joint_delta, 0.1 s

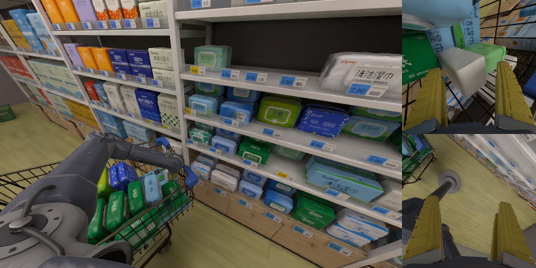R joints 152 26 -124 74 -89 135 143, 513 -228 1511, 0 0 -100, 42 -91 0, 110. L joints 64 54 -106 98 59 -91 66, 553 494 748, 29 53 -80, 39 70 60, 105. Camera 99 37 1500, 73 34 -60, 42 -91 0

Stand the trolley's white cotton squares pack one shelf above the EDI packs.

L480486500462477533488460
